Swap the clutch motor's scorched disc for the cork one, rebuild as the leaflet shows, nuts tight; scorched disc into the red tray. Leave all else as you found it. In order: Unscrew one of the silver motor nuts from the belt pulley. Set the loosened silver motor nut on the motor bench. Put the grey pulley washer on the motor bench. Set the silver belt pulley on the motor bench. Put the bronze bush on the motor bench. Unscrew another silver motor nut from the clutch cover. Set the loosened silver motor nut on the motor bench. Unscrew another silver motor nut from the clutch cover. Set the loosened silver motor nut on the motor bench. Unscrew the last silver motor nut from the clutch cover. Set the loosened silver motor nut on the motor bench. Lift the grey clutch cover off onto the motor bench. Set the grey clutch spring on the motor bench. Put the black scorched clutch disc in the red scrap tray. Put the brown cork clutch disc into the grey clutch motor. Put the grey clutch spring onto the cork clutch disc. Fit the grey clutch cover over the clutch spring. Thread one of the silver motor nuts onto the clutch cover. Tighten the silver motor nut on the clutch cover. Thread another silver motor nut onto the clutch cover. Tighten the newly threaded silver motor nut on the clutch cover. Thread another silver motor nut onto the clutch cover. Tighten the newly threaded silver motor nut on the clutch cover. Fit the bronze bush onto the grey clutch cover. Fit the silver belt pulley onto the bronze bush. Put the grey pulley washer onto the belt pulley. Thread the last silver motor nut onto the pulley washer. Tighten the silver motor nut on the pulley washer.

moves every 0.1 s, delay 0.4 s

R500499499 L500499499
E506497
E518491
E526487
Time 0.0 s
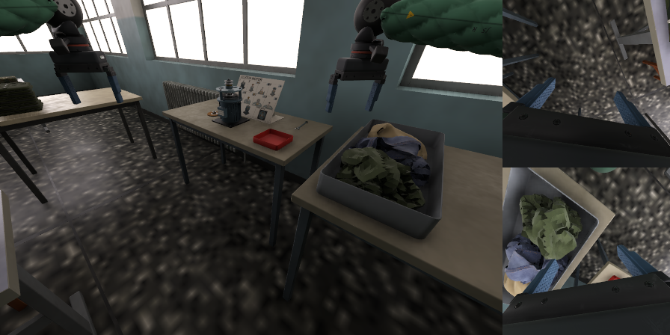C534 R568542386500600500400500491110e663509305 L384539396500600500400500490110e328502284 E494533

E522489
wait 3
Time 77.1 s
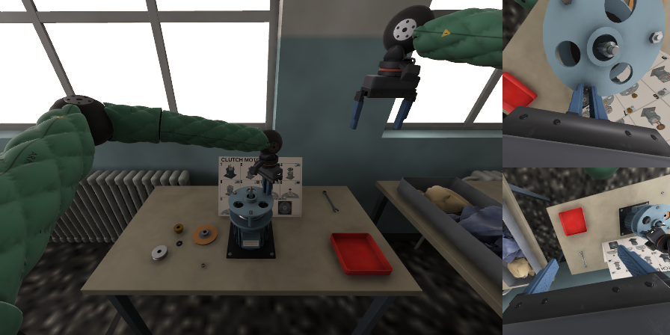C531 R583545377500600500400500501110e669510286 L513620402500600500441500581012e399532358 E500530

L499499500501446500500
L499499500501446499500e511492501
L499499499500445499500
L499499499500445500500e511493501
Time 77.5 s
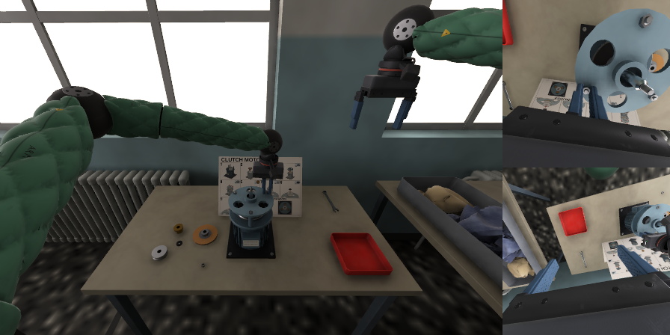C531 R583545377500600500400500501110e669510286 L513620402500600500400500501012e400528357 E500530

L499499499500446500500e513490500
L499499499501460500500
L499499499501482500500
hold
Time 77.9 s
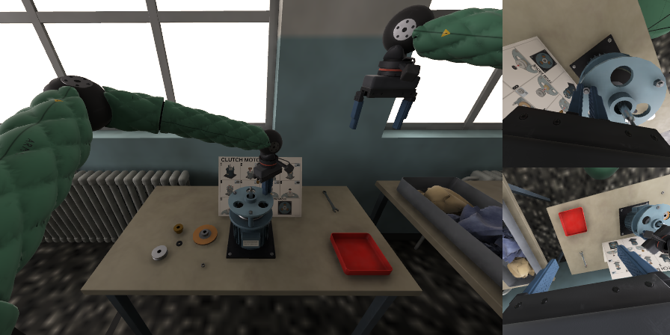C531 R583545377500600500400500501110e669510287 L513620402500600500432500427012e402523357 E500530

hold
L499499499500500500510
L499499499500500500508
hold
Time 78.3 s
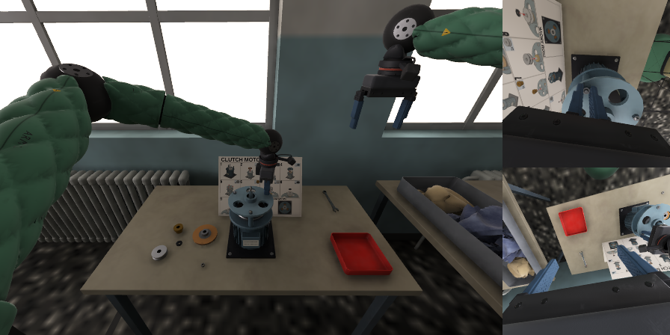C531 R583544377500600500400500501110e669510286 L513620402500600500482500402012e404517355 E500530

hold
L499498499500506500500
L499498499500526500500
L499499499500545500500e499519506
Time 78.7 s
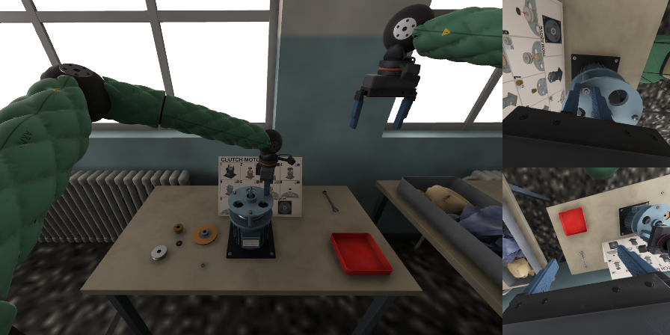C531 R583544377500600500400500501110e669510286 L513620402500600500482500402021e404517355 E500530

L498499499500552500500
L499498499500554500500e500518505
L499499498500554500500
L500498499500555500500e502517505
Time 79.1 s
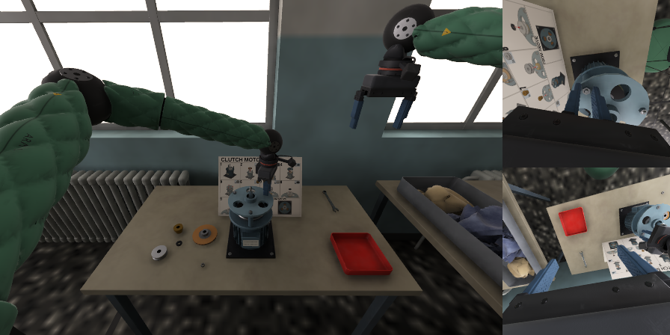C531 R583544377500600500400500501110e669510286 L513620402500600500457500410020e403519356 E500530

L499499499500555500500
L499498499500554500500e500517504
L498499499500554500500
L499499499500553500500e502515504
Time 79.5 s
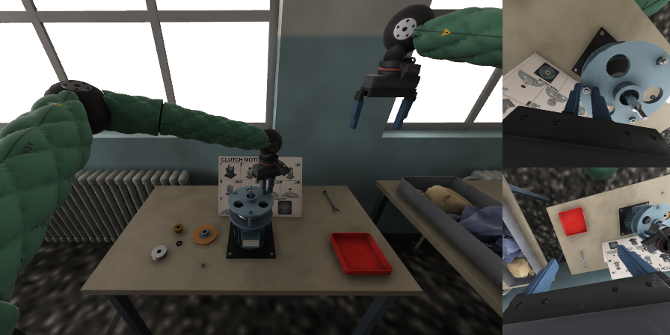C531 R583544377500600500400500501110e669510286 L513620401500600500404500471020e401525357 E500530

L499499499500554500500
L500498498500554500500e504514504
L499500498500554500500
L499498499501554500500e503512503
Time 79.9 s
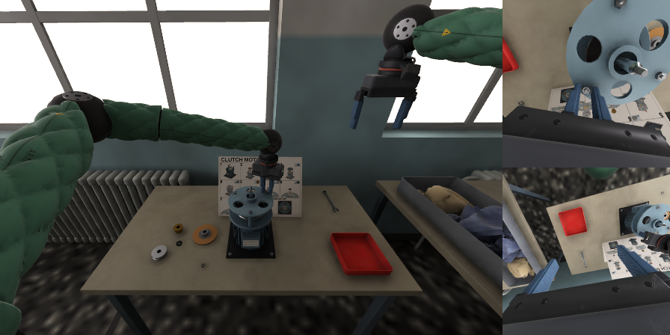C531 R583545377500600500400500501110e669510286 L513620402500600500414500551020e399531357 E500530

L499498499500554500500
L499498499500554500500e504511503
L499499499500555500500
L499498499500555500500e504512503
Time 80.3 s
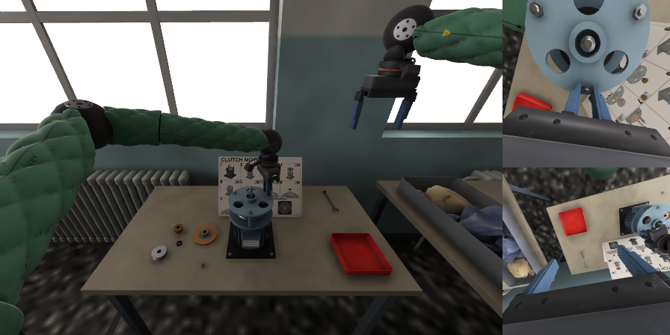C531 R583545377500600500400500501110e669510286 L513620402500600500479500598020e398535358 E500530

L499499499500554500500
L499499499500553500500e505510503
L499499499500555500500
L499498499501554499500e502510502
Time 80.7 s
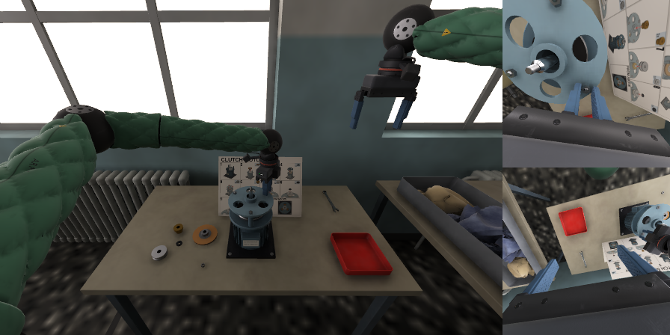C531 R583544377500600500400500501110e669510286 L513620401500600500559500581020e397538358 E500530

L498499499500554499500
L499498499500555500500e506509503
L499499498500551500480
L499498498501533500500
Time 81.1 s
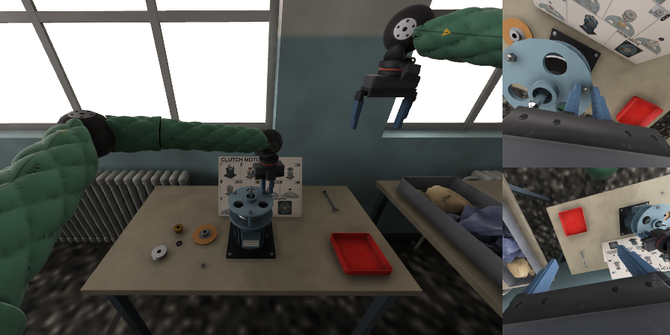C531 R583545377500600500400500501110e669510286 L513620402500600499599500512020e396541359 E500530

L499499499500512500500
hold
L499499499500497500500
L499499499501479500500e506501502
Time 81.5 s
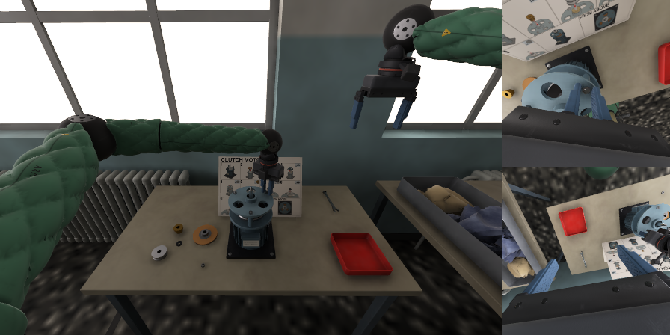C531 R583545377500600500400500501110e669510286 L513620401500600500579500439020e396544359 E500530

L499499499500458500500e507498502
L499499499500448499500
L499499499500445500500e507499502
L499499499500446500500
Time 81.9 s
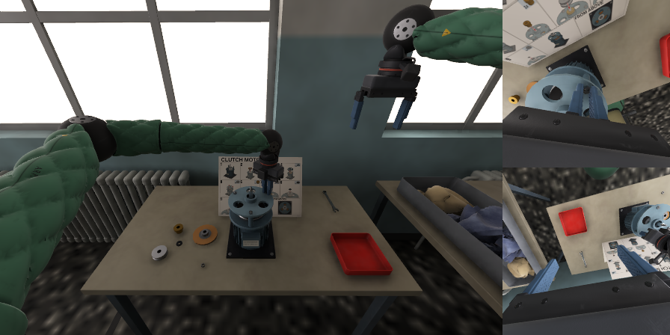C531 R583545377500600500400500501110e669510286 L513620402500600500580500440012e396545359 E500530

L499499499500446500500e507499502
L499499499500445500500
L499499499501446500500e508497502
L499499499501446500500e509495502
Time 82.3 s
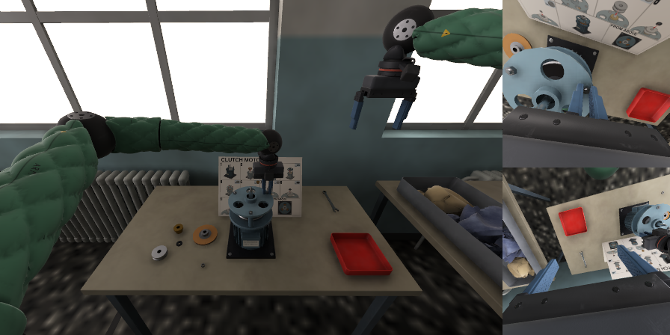C531 R583545377500600500400500501110e669510286 L513620402500600499599500513012e396542359 E500530

L499499499500446500500
L499499499500446500500e508497502
L499499499500445500500
L499499499500445500500e507495501
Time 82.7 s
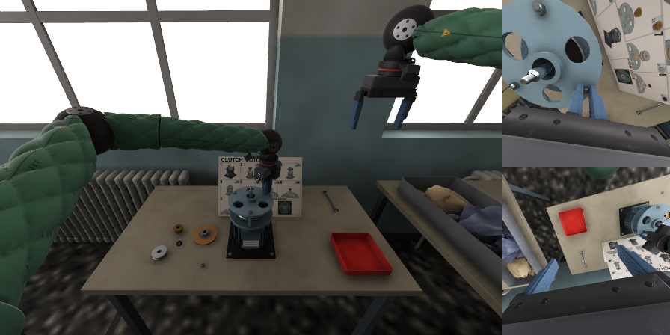C531 R583545377500600500400500501110e669510286 L513620402500600500557500582012e397539358 E500530

L499499499500445500500
L499499499500446500500e507495501
L499499499501447500500
L499499499501446500500e509496502
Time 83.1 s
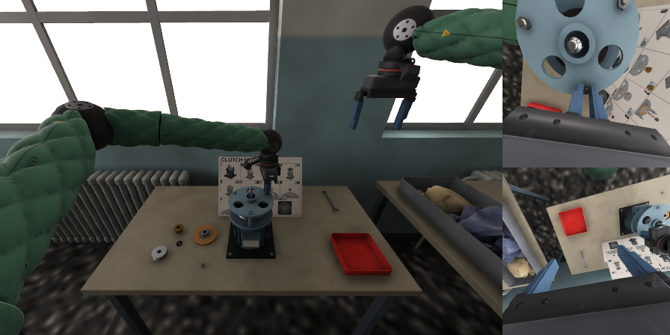C531 R583545377500600500400500501110e669510286 L513620402500600500477500597012e398536358 E500530

L499499499500445500500e508495501
L499499499500445500500
L499499499500445500500e509494501
L499499499500446500500
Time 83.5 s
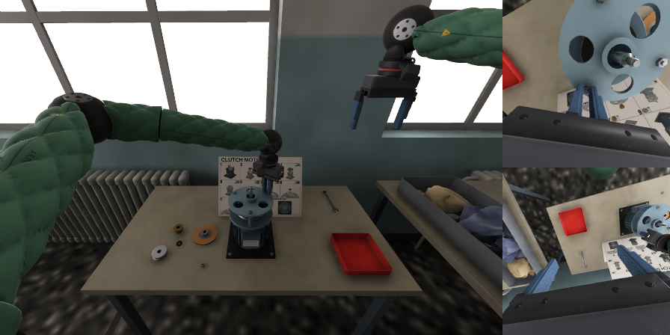C531 R583545377500600500400500501110e669510286 L513620402500600500413500549012e399532358 E500530

L499499499501447500500e510493501
L499499499501445500500
L499499499500446500500e512493501
L499499499500446500500
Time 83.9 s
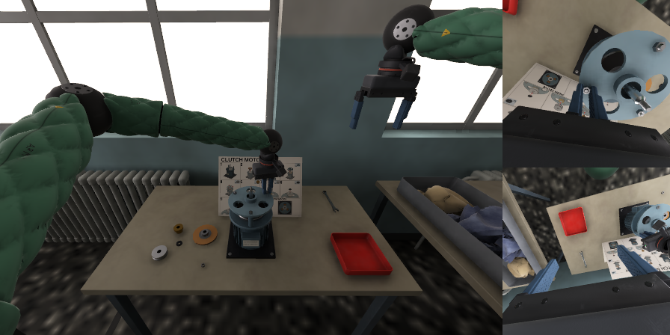C531 R583545377500600500400500501110e669510286 L513620402500600499405500468012e401527357 E500530

L500499499501463500500e510495501
L499499499501485500500
hold
hold
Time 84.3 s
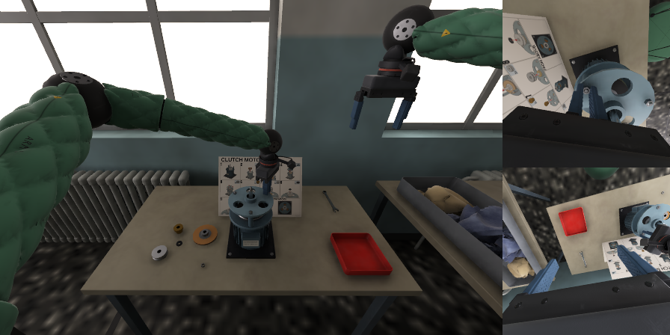C531 R583545377500600500400500501110e669510286 L513620402500600500460499409012e403521356 E500530

L499499499500500499510
L499499499500500499508
hold
hold
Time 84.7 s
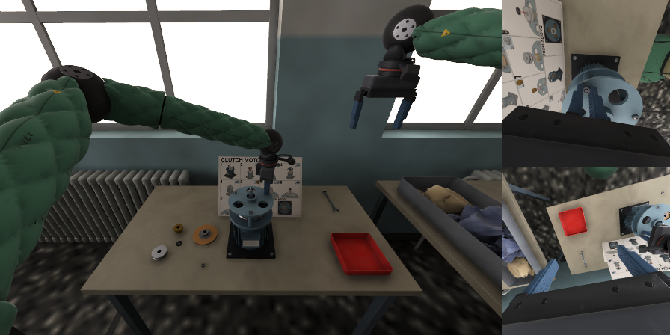C531 R583545377500600500400500501110e669510286 L513620402499600500482500402012e404518356 E500530

L499498499500501500500
L499498499500517500500
L499498499500539500500e501516505
L499498499500551500500
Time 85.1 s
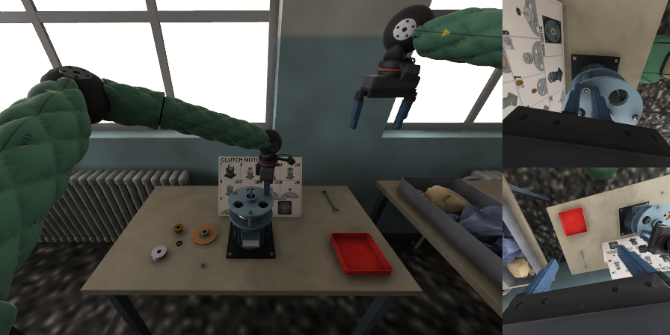C531 R583545377500600500400500501110e669510286 L513620402500600500482500402020e404518355 E500530

L499499499501554500500e499518505
L499500498500554500500
L500498498500555500500e501518505
L499499499500554500500
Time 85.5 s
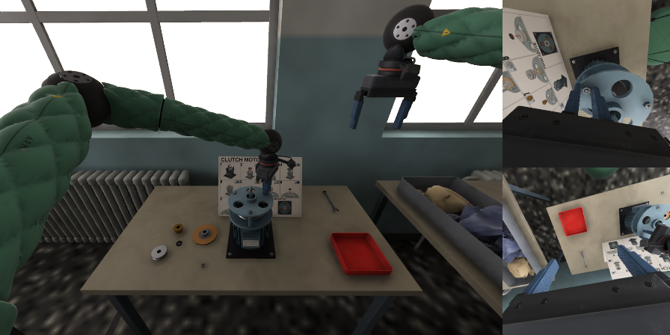C531 R583545377500600500400500501110e669510286 L513620402500600500455500411020e403521356 E500530

L499498499500554500500e501516504
L499499499500554500500
L499498499500555500500e502515504
L499499499500556500500
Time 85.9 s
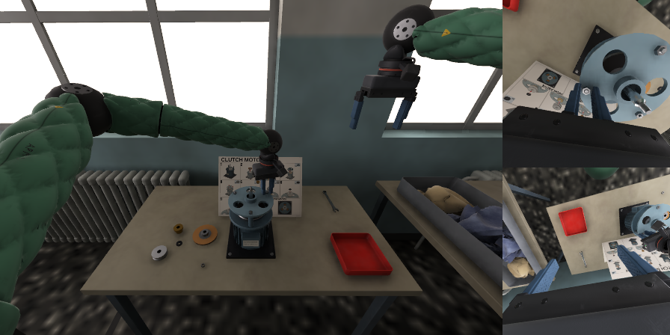C531 R583545377500600500400500501110e669510286 L513620401500600500401500484020e400527357 E500530

L499498499500554500500e504514504
L499500498500555500500
L500498499501555500500e503512503
L499499499501554500500
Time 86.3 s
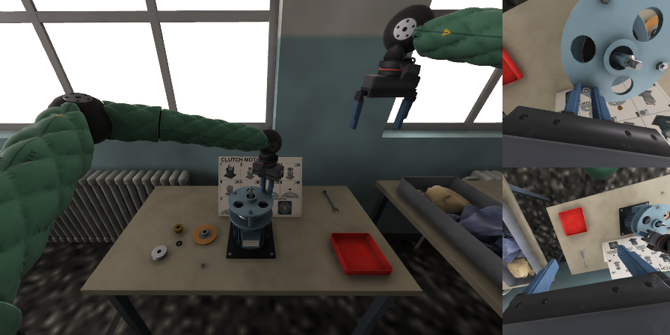C531 R583545377500600500400500501110e669510286 L513620402500600500422500562020e399532358 E500530

L499498499500554500500e503512503
L499499499500555500500
L499498499500555500500e504511503
L498499498500555500500
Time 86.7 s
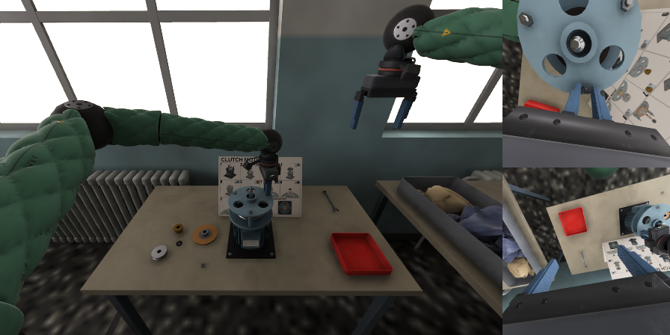C531 R583545377500600500400500501110e669510286 L514620402500600500494500600020e397536358 E500530

L499498499500555500480e505511503
L499499499500539500500
L499498499501515500500
hold
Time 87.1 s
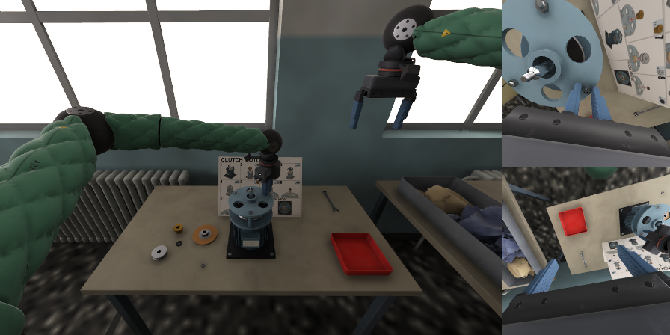C531 R583545377500600500400500501110e669510286 L513620402500600500570500572020e397539358 E500530

L499499499500499500500
L499499499500484500500
L499499499500462500500e507499502
L499499499500449500500
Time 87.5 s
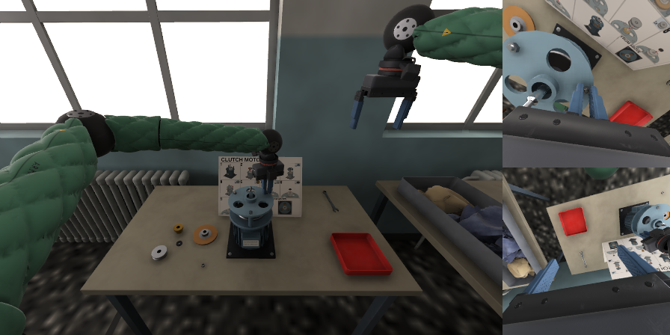C531 R583545377500600500400500501110e669510286 L513620401500600500594500534012e396541359 E500530

L499499499500447500500e507498502
L499499499500447500500
L499499499500447500500e506496501
L499499499500447500500
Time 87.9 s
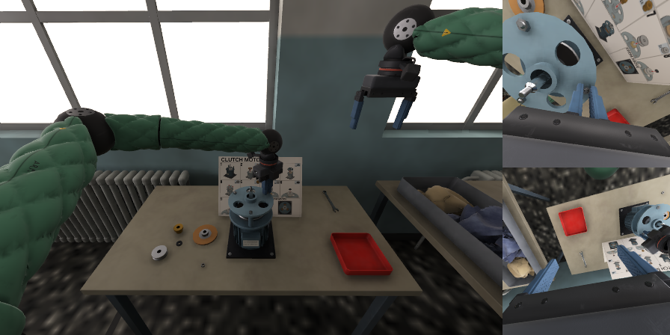C531 R583545377500600500400500501110e669510286 L513620402500600500581500558012e396540358 E500530

L499499499500447500500e509496502
L499499499500447500500
L499499499501446500500e509496502
L499499499501446500500
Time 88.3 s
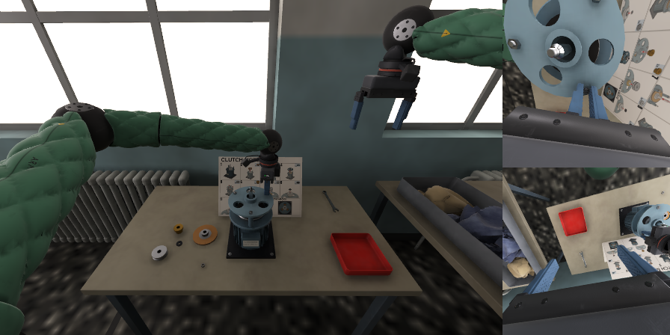C531 R583545377500600500400500501110e669510286 L513620402500600500503500600012e397537358 E500530

L499499499500448500500e510496502
L499499499500447500500
L499499499500447500500e508495501
L499499499500447499500
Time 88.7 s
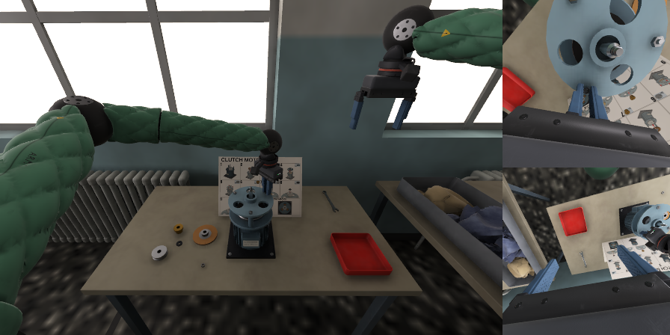C531 R583545377500600500400500501110e669510286 L513620402500600500429500571012e398533358 E500530

L499499499500448500500e509494501
L499499499500446500500
L500499499501447500500e511492501
L499499499500447500500
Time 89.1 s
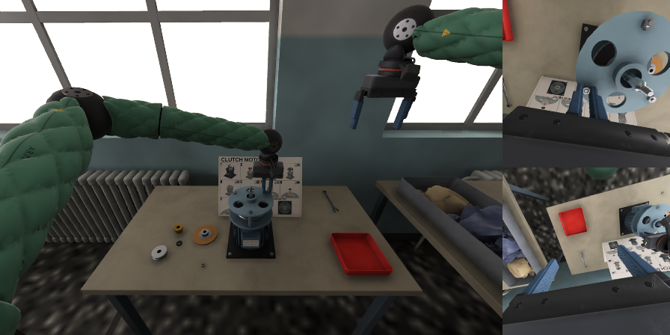C531 R583545377500600500400500501110e669510286 L513620402500600500400500498012e400529357 E500530

L499499499500446500500e512492501
L499499499501447500500
L499497499501464500500
L499496499500486500500
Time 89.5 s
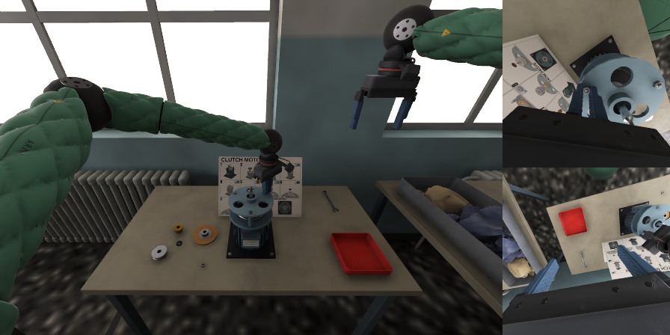C531 R583545377500600500400500501110e669510286 L513620402500600500434500425012e402524357 E500530

hold
hold
hold
hold
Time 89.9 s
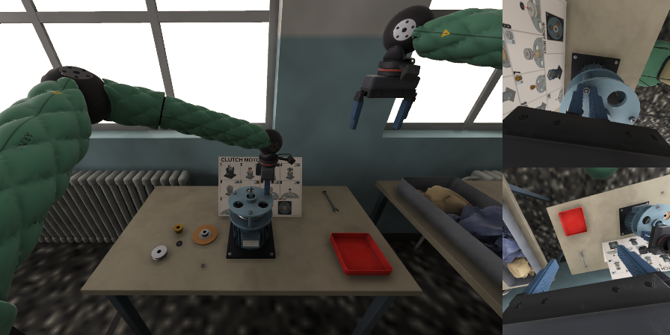C531 R583545377500600500400500501110e669510286 L513620402500600500489500401012e404519356 E500530

hold
L499485499e504497500
L499472499e503490497
L499463498e501488496
L498462497500502500500e499490496
L490465495500512500500e492495496
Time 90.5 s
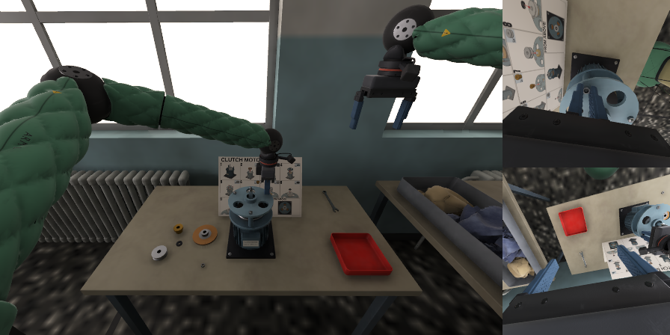C531 R583545377500600500400500501110e669510286 L513619401499600500490500400012e404518355 E500530

L480473491500524500500e481500494
L464488484500531500500e466506491
L449502477499535500500e453514488
L442510474499536500500e448519485
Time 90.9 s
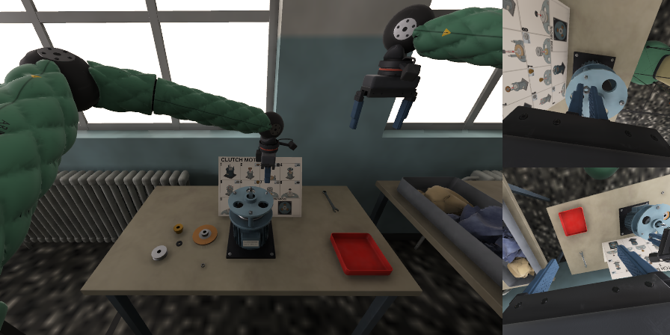C531 R583545377500600500400500501110e669510286 L513605401500600500489500401012e402511352 E500530

L441514473500536500500e448521482
L443515473500535500500e450520479
L444516473499535501500
L445520474499535501500
